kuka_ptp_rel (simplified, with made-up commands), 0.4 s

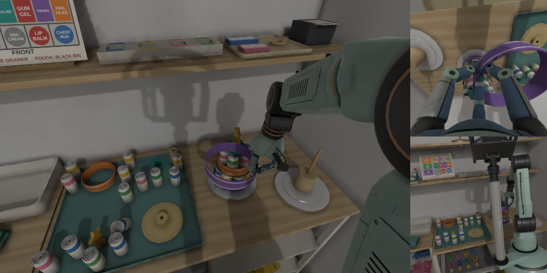R joints 23 2 115 10 55 -76, 371 -124 271, 8 8 -99, 66 74 11, 0, tips 0 -8 147, 6 4 146, -6 5 146. Torso joints 287. Base. Camera 51 178 730, 72 -29 -63, -37 -93 0

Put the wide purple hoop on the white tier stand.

PTP_REL {A1 16.81, A2 3.02, A3 -5.79, A4 2.83, A5 5.90, A6 -18.19}
GRIP(0.8)
SET_thumb({thumb_x 0.0, thumb_y -0.1, thumb_z -0.9})
SET_index({index_x 0.2, index_y -1.3, index_z -0.9})
SET_middle({middle_x -1.1, middle_y 0.5, middle_z 0.5})
